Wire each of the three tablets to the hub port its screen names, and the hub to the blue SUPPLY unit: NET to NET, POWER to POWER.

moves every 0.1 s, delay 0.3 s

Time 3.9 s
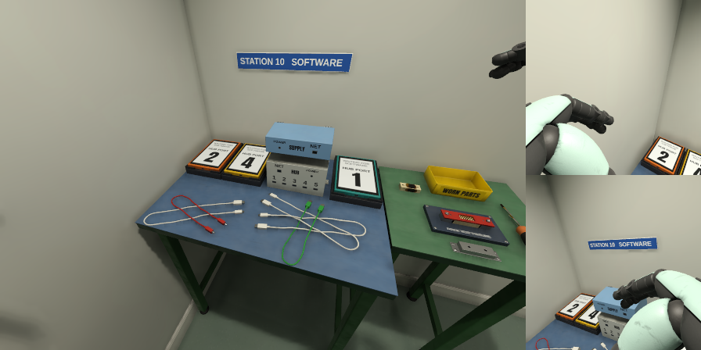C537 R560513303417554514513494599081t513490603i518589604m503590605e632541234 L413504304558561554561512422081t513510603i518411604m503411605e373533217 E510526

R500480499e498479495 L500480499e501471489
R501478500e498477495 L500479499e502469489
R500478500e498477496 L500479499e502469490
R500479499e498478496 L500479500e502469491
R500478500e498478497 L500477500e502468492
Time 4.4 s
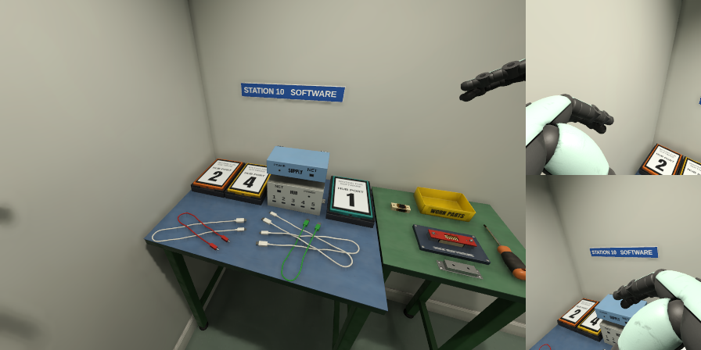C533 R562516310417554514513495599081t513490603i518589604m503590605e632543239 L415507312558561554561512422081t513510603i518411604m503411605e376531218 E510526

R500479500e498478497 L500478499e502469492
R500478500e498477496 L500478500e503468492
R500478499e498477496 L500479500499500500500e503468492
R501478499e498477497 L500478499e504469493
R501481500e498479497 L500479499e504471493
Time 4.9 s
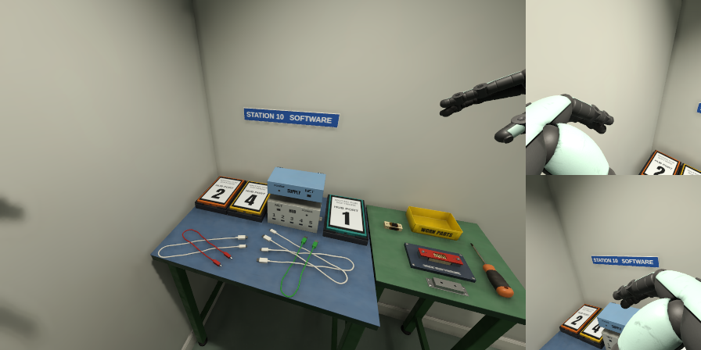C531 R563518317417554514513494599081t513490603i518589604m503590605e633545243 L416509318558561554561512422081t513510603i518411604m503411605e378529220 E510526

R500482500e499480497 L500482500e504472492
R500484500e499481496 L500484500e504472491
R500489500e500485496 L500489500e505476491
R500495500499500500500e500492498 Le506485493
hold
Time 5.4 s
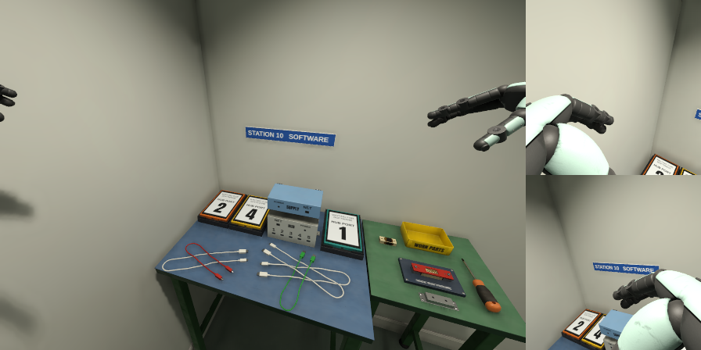C528 R564521323417554514513494599081t513490603i518589604m503590605e633545246 L417512324558562553561511422081t513510603i518411604m503411605e381523221 E510526

L500498500
hold
hold
hold
B503499494
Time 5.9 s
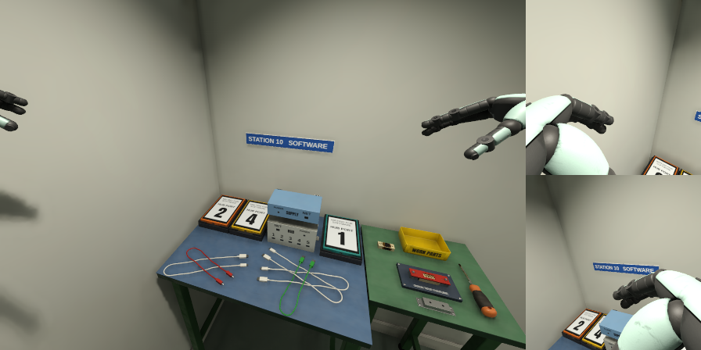C528 R564522324417554513513496599081t513490603i518589604m503590605e633545247 L417513325558562554561511422081t513510603i518411604m503411605e383521220 E510526

B510498481
B519496466
B526494452
B531493441
B535492434
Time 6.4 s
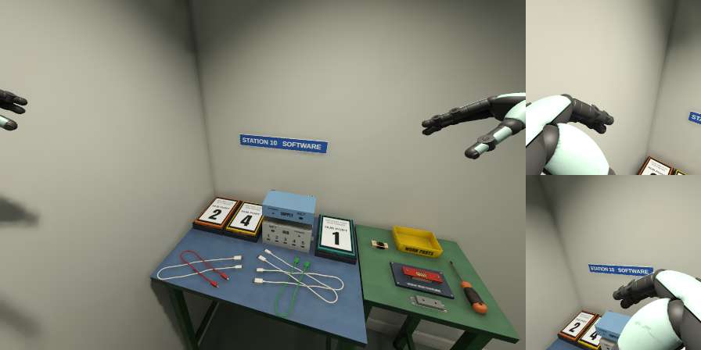C528 R564521324417554514513495599081t513490603i518589604m503590605e634545249 L417513325558561554561511422081t513510603i518411604m503411605e384521222 E510526

B536491434
B534491437
B529493444
B523494455
B516496470
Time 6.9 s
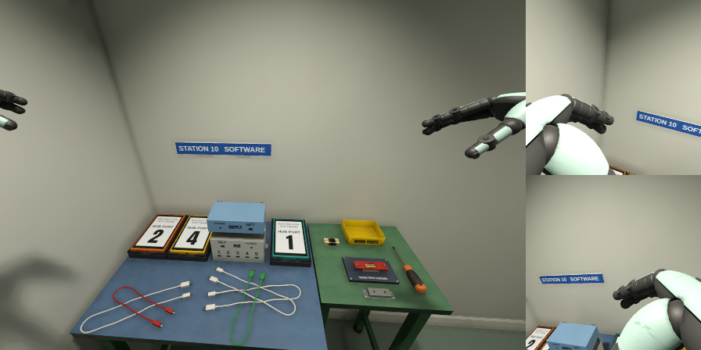C528 R564522324417554513513496599081t513490603i518589604m503590605e633545245 L417514325558562553561511422081t513510603i518411604m503411605e383521219 E510526

B508499486
hold
hold
hold
hold
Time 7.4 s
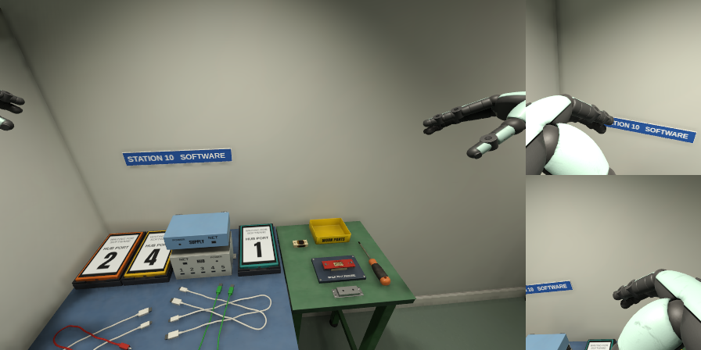C528 R564522323417554513513496599081t513490603i518589604m503590605e632545245 L417513324558562553561511422081t513510603i518411604m503411605e382521218 E510526

hold
hold
hold
hold
hold
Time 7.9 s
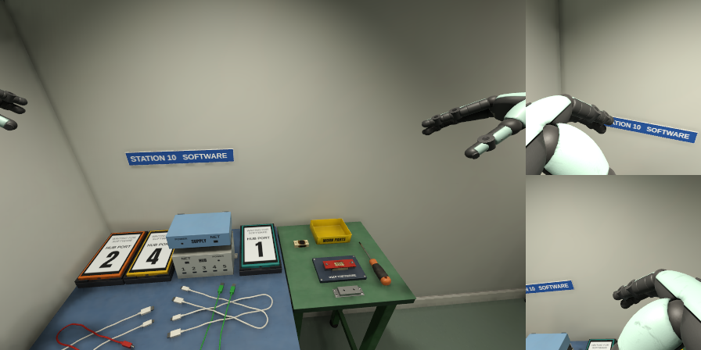C528 R564522324417554513513496599081t513490603i518589604m503590605e633545247 L417513325558562554561511422081t513510603i518411604m503411605e382521220 E510526

E505504
E526521
E558546
E587569
E601581
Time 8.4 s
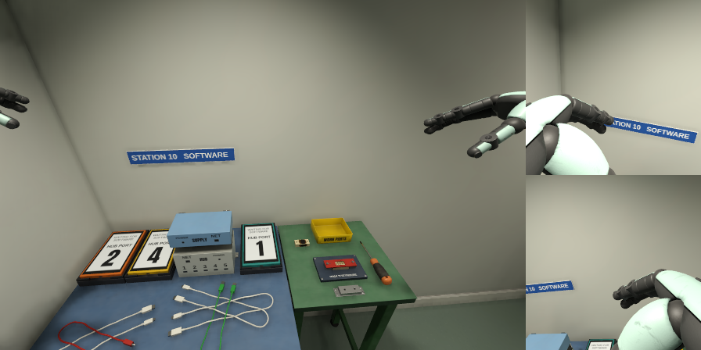C529 R567521322417554516516495599081t513490603i518589604m503590605e633544243 L420513328559562552559511420081t513510603i518411604m503411605e383520224 E512527

E596576
E571556
hold
hold
hold
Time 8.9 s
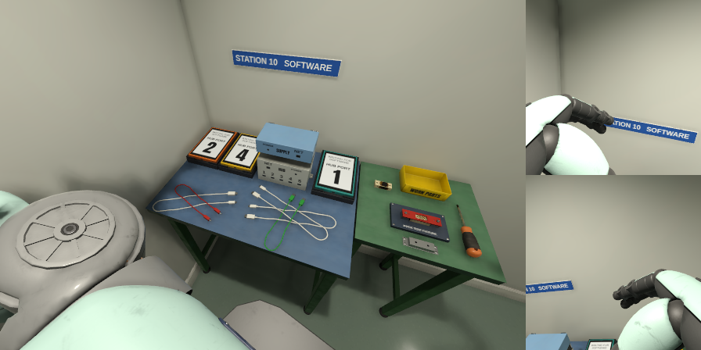C551 R602515285434554552560495580081t513490603i518589604m503590605e624538184 L474506358577562518515511402081t513510603i518411604m503411605e393514283 E540549

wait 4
Lm500501500
Li498500500m500513500
Li497500500m500540488
Li496500500m501546471
Li497500500m502535461
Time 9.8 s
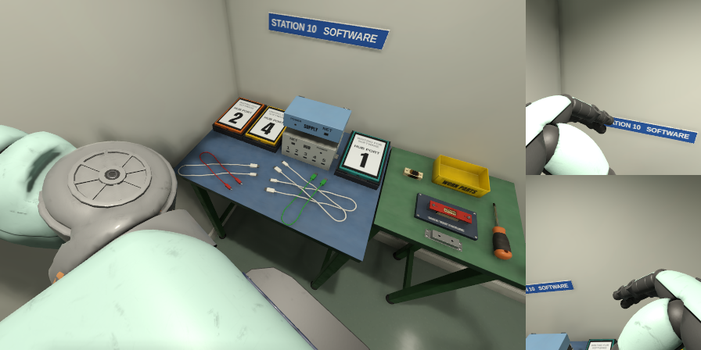C553 R605514279437554556564495576081t513490603i518589604m503590605e621537178 L482505360578562514509511401081t513510603i518411604m503411605e396513290 E543552

Lm502515470
hold
Lm500501495
Lm500500498
Lt500495501i500505501
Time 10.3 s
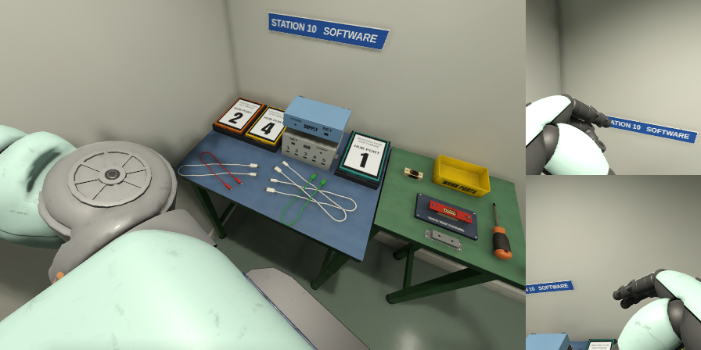C553 R605514279437554556564495576081t513490603i518589604m503590605e621537178 L482505360578562514509511401061t513510603i513411604m505463566e396513290 E543552

L500497499t500491500i499510499e499502504
L500496499t500489495i500512493e499503506
Lt500487489i500513487
Lt500488488i500510489
L499498499t500489491i500510494
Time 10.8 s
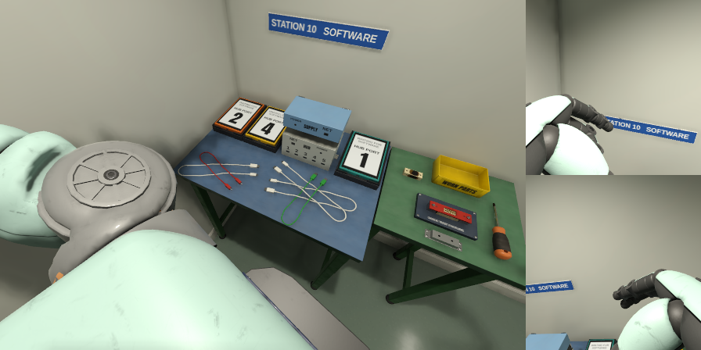C553 R605514279437554556564495576081t513490603i518589604m503590605e621537178 L482505360578562514509511401046t513502603i513422603m505463563e396514292 E543552

Lt501489495i501510498
Lt501491498i501506499
Lt501495499i501506499
L499497498t500499500
Li500503500
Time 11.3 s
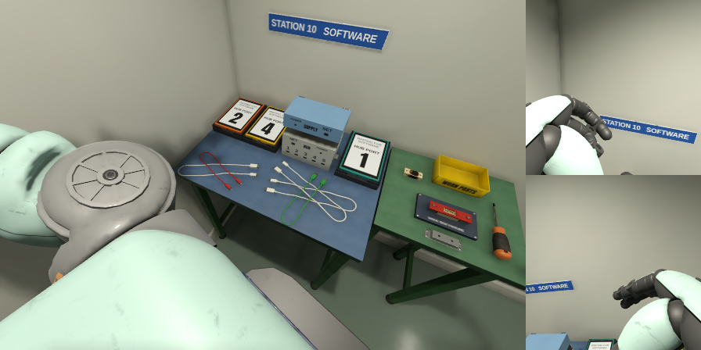C553 R605514279437554556564495576081t513490603i518589604m503590605e621537178 L482505360578562514509511401020t514484591i514439592m505463563e396514292 E543552

L499498499t500499500
Lt500496500
Lt500495498i501506498m500500499
Lt500498500i500501500m500501500
L502500501500501501500t501496499i501505499m500500499
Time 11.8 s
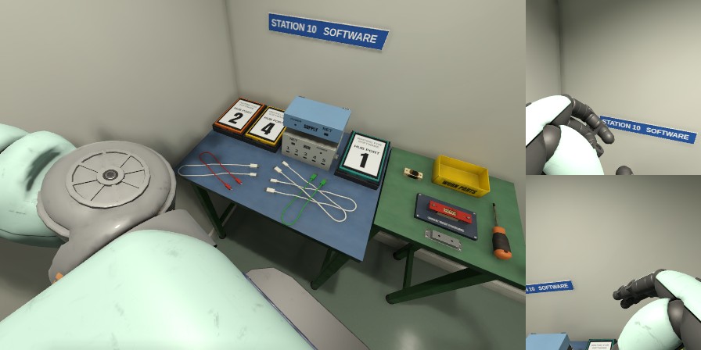C553 R605514279437554556564495576081t513490603i518589604m503590605e621537178 L482504360578562514509511401016t514481591i514442591m505463563e396514292 E543552

L508503505501502503500t500500501i499497501m500500501
L516508510502505505500e507494517
L525515515502508507500e511492525
L533523519502510509500t500501500i500499500e516493535
L539532523502512510500e520498543
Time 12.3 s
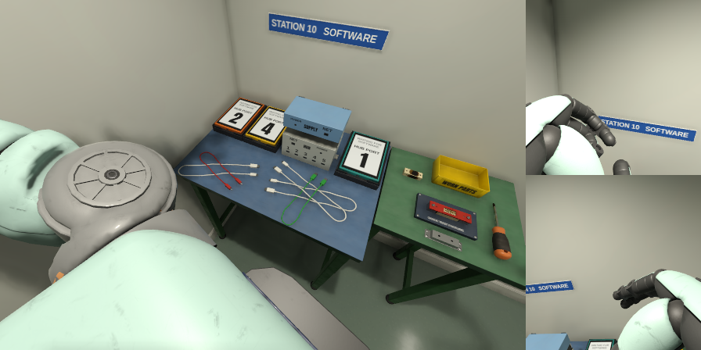C553 R605514279437554556564495576081t513490603i518589604m503590605e621537178 L486507363575565511504513401011t514477590i514444591m505463563e398513296 E543552

R500499500 L542542525502515509500m500500499e522506549
L543553525501516507500e523517553
L541564524500516505500e524530553
L535575522498515502500e521544548
L527584519497513500500e517558541
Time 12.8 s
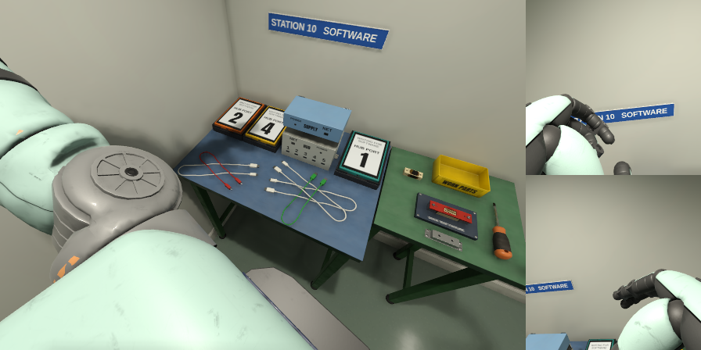C553 R605514279437554556565495576081t513490603i518589604m503590605e621537178 L505525374565576498480514403013t514478590i514443591m505463563e406512315 E543552

L516589516497509497500e511568529
Re500500501 L503595512496505495500e503578514
L490597508496500495500e496582498
L477597504496495496500e490580482
L464594499497492497500e486573468
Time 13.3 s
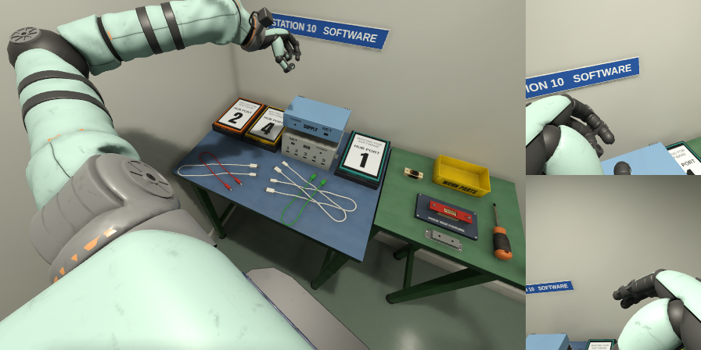C553 R605514279437554556565495576081t513490603i518589604m503590605e620536177 L519576384562575477457508410013t514478590i514443591m505463562e416547339 E543552

L455590493497490499500e484564458
L450582488497488501500e484552453
L448573484498487503500e485541451
L450561481499488505500e487530453
L456547481499490505500e490521459
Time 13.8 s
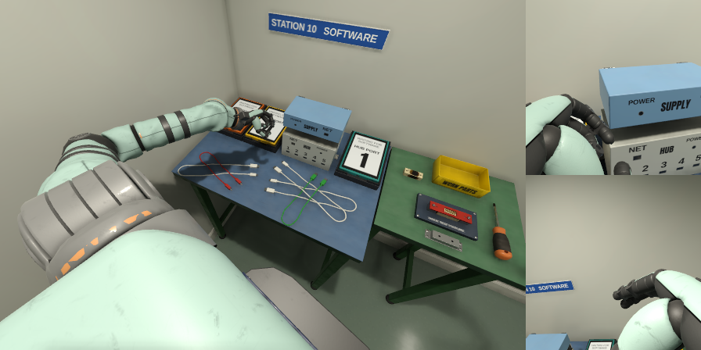C553 R605514279437554556564495576081t513490603i518589604m503590605e621537177 L503623384568571481469504405013t514478590i514443591m505463562e410580327 E543552

L465534484499493504500e493514468
L477521489499495503500e496508479
L489509495e499504490
L497502498
hold
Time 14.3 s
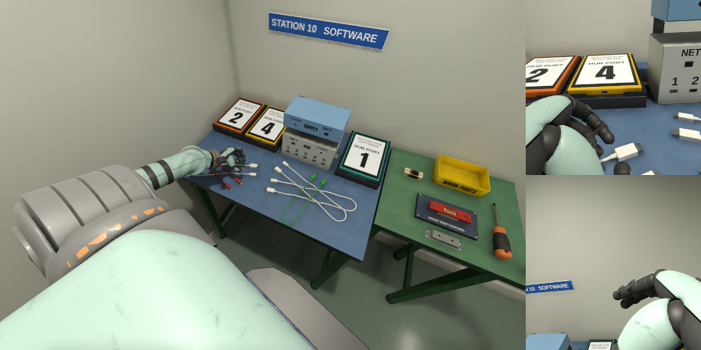C553 R605514279437554556564495576081t513490603i518589604m503590605e621537177 L478652376566575492488500401013t514478590i514443591m505463562e403596302 E543552

hold
hold
hold
L507501499t500499500i500502500
L514505500t500496499i500503499
L516510500500501500500t500499500i500501500
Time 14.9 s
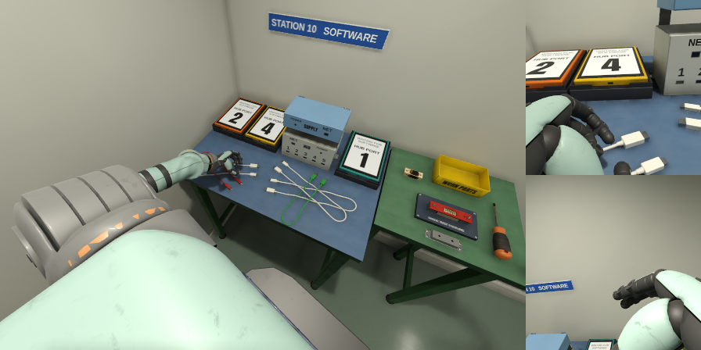C553 R605514279437554556564495576081t513490603i518589604m503590605e621537177 L477653375565575492488500401013t514478590i514443591m505463562e403596301 E543552

L515512500t501496499i501504499m500500499
L513513500t500501501i500500501m500500501
L509512500m500500501
L506510499
L503508499t500501500
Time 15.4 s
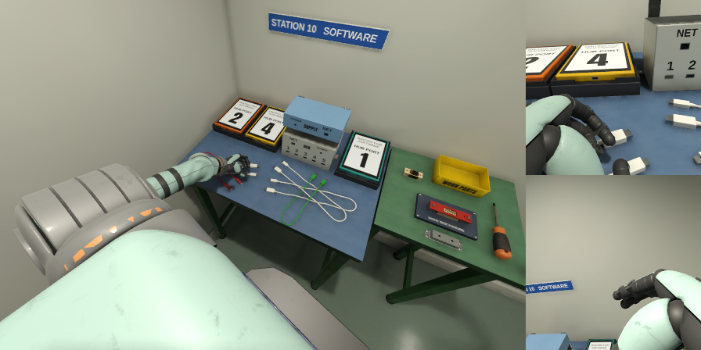C553 R605514279437554556565495576081t513490603i518589604m503590605e621537177 L485659376565575492487500401008t515475590i515446591m505463562e410603302 E543552

L501506499
L499504499
L499502499
Li499498500
hold
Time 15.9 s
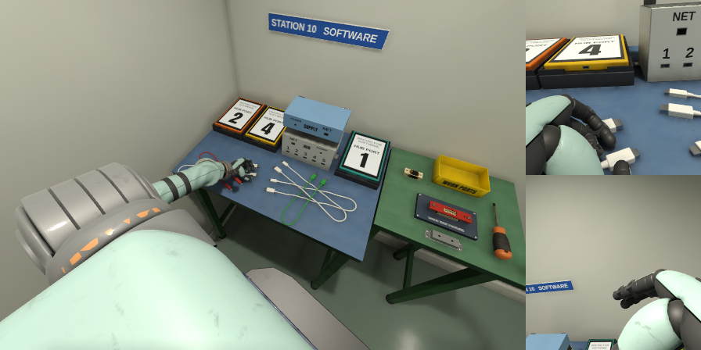C553 R605514279437554556564495576081t513490603i518589604m503590605e621537177 L487664376565575492487500401010t514477591i515446591m505463563e413605303 E543552

hold
hold
hold
L499499499500501500500
hold
L499499500
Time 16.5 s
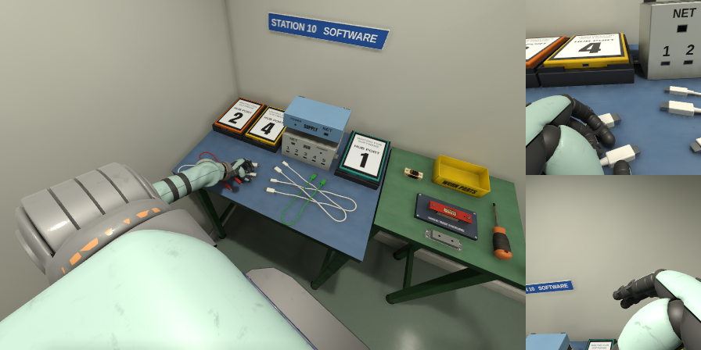C553 R605514279437554556564495576081t513490603i518589604m503590605e621537177 L487664376565575492487500401011t514477591i514444591m505463563e413605303 E543552

hold
Li500501500
hold
Lt500497500i500503500
Lt500495500i500505500
Li501505500
Li501505500
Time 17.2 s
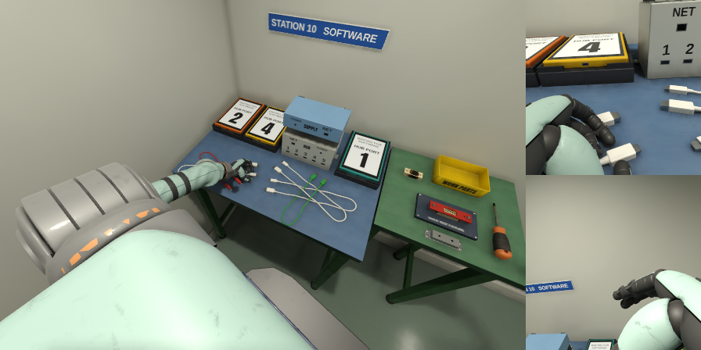C553 R605514279437554556564495576081t513490603i518589604m503590605e621537177 L487665376565575491487500401010t515477591i514445592m505463563e412604303 E543552

Li501505500
Lt500503500i500501500
Lt501495497i501506496m500500498
Lt501488493i502512492m500500497
L500498499t502485492i503513492
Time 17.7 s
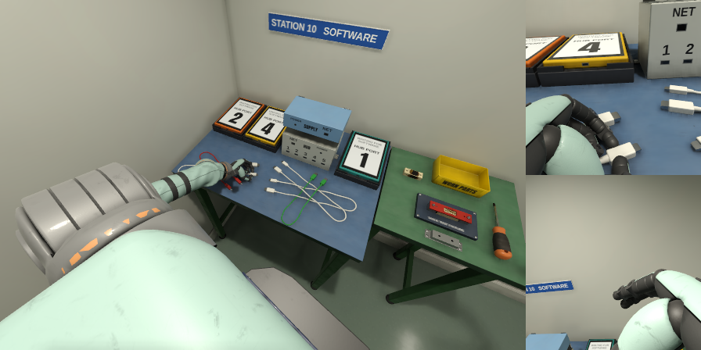C553 R605514279437554556564495576081t513490603i518589604m503590605e621537177 L487665376565575491487500401004t515473591i515451592m505463563e412604304 E543552

L500494499t501490495i501509494m500500497
L500490500t501494497i500506496
L499487500m500500497
L499485499
L499490499t500492497i501508497m500500497
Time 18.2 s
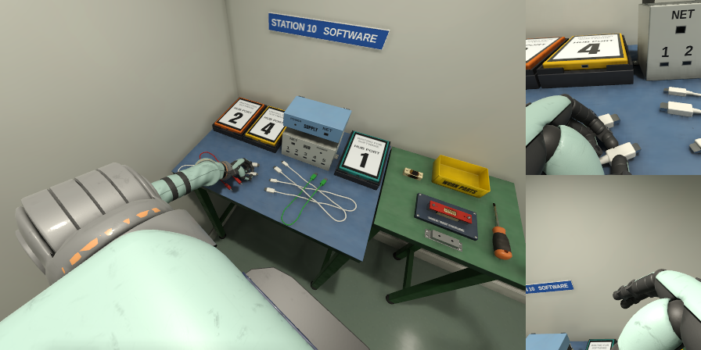C553 R605514279437554556564495576081t513490603i518589604m503590605e621537177 L487663376565575491487500401003t515473590i515451591m505463559e412604303 E543552

L500495499
hold
Lt501492496m500500498
L499498500
L495495504500497500500
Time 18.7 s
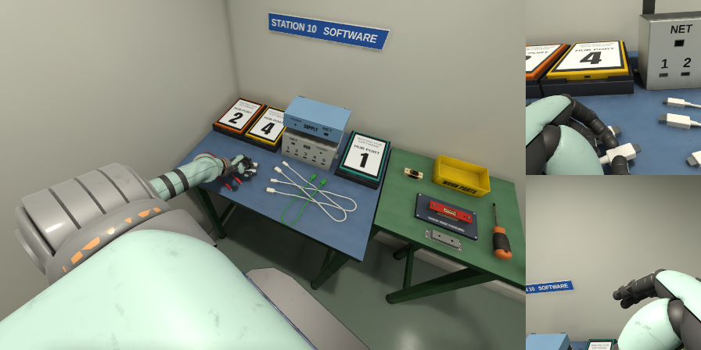C553 R605514279437554556564495576081t513490603i518589604m503590605e621537177 L487659376565575491487500401003t514473590i515452592m505463555e411604302 E543552

L491492508500494500500i502508495m500499499
L489491509501491500500
L487492510501487500500
L484493511501484501500
L482494512501483501500t502490495i501510494
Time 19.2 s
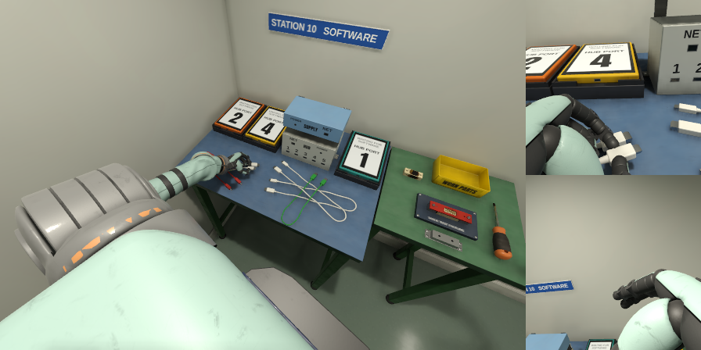C553 R605514279437554556564495576081t513490603i518589604m503590605e621537177 L484657378565576495493500400003t515473590i516452592m505463553e411604301 E543552

L482495513501482500500t502488494i501511493
L482496513501482500500t502486493i502513492
L482497513501481501500t502484492i502515490
L482497514501481501500t502483491i502516489
L483497514501482501500t503482489i504517488
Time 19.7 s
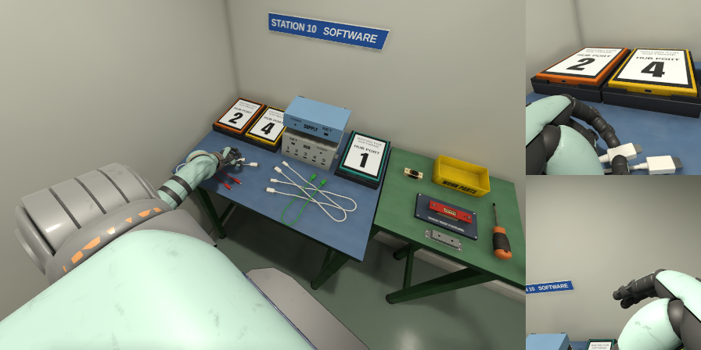C553 R605514279437554556564495576081t513490603i518589604m503590605e621537177 L475654386563576516524501403003t515472590i517452592m505462553e419614291 E543552

L483497514501482501500
L483498514501481501500
L485499514501481501500e529508505
L485499515501482502500e519503510
L485498517501482502500e515501514
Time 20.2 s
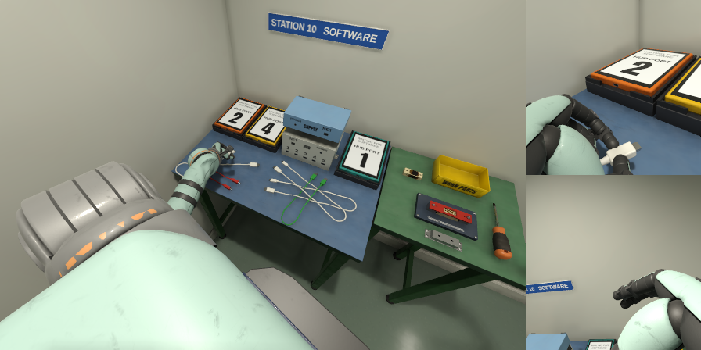C553 R605514279437554556565495576081t513490603i518589604m503590605e621537177 L464654396551576540559503419003t516473590i515452592m505462553e438623287 E543552

L486499518501481501500e517500517
L487500518501482501500e516499519
L488499519501482501500e520498522
L489499519500481501500e525496524
L491500520500482501500
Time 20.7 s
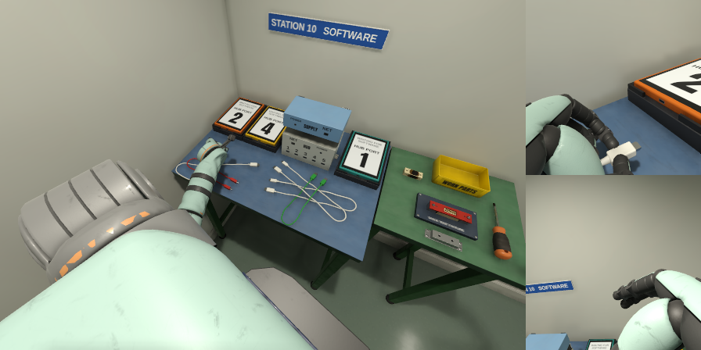C553 R605514279437554556565495576081t513490603i518589604m503590605e621537177 L456654405535577554581505441003t516473590i515452592m505462553e445623293 E543552

L493501522500482502500
L496502523500484501500
L499502524500488501500
L503501525500493501500
L505501523500498500500
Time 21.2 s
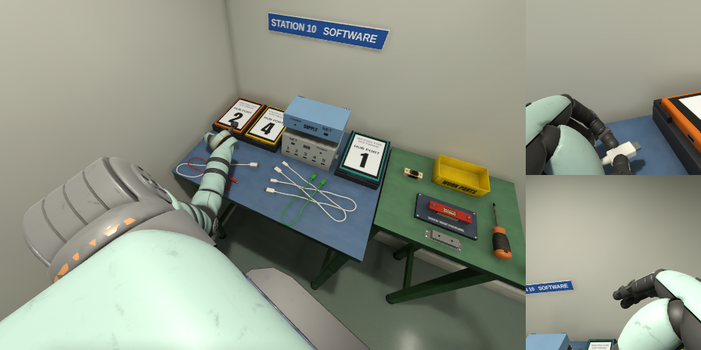C553 R605514279437554556565495576081t513490603i518589604m503590605e620537177 L450655417513577563596507472003t516473590i515452592m505462553e458621307 E543552

L505500512500505500500
L504499502500510500500
L503498498500511500500t501483490i504515489
L503499498500511500500t500488494i503512493m500500499
L504499498500511500500t500492496i502508495
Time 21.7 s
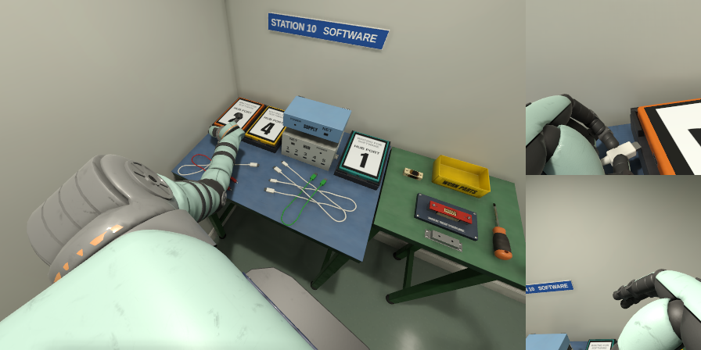C553 R605514279437554556564496576081t513490603i518589604m503590605e620536176 L452657427511577563596508473003t516473590i515452592m505462553e462613320 E543552

L504499499500511499500
L502500499500507499500t500492496
hold
L499498499
hold
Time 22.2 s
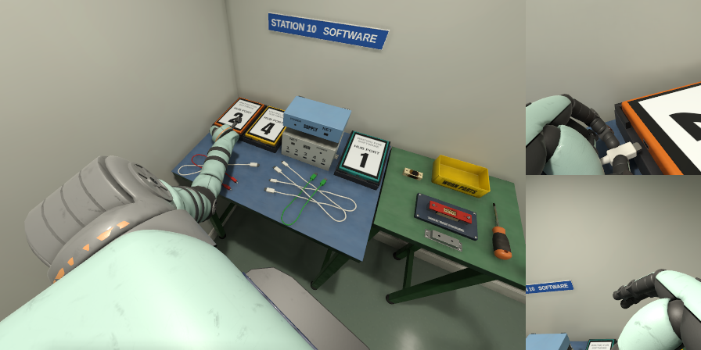C553 R605514279437554556564495576081t513490603i518589604m503590605e620537177 L455657426522577560590507457003t516473590i516452592m505462552e457615317 E543552

hold
L499499501499500497500
L499499503497500495500
L499498503497500496500
L500498502
L501498502
